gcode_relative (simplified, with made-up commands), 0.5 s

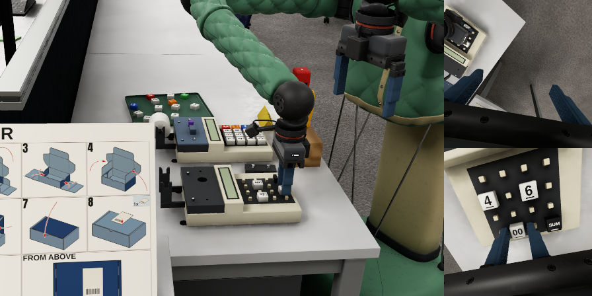R 677 240 56, 0 0 -100, -42 -91 0, 30. L 716 466 354, 0 0 -100, 0 100 0, 110. Base. Camera 1479 1145 711, -51 -74 -43, -84 55 5

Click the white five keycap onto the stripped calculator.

T1 G91 G1 X-8.3 Y-42.9 Z32.0 A-0.1 B0.0 C-3.1 S29.9
T2 G91 G1 X-0.4 Y0.3 Z0.1
